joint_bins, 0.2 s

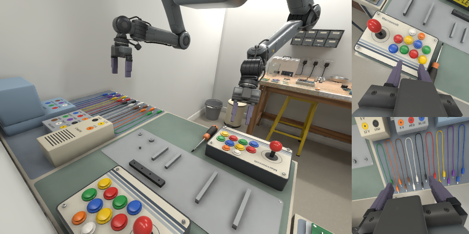R joints -31 -6 8 136 9 -95 -19, 275 -290 205, 17 0 -99, 0 -100 0, 94. L joints -61 18 -13 126 26 -33 16, 170 284 105, 52 14 -84, 25 -97 0, 43. Torso joints 634. Base. Camera 753 401 400, -71 -52 -48, -60 80 4

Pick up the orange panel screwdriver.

128 128 128 128 128 128 128 255 140 119 106 137 139 97 85 116 128 128 128 128
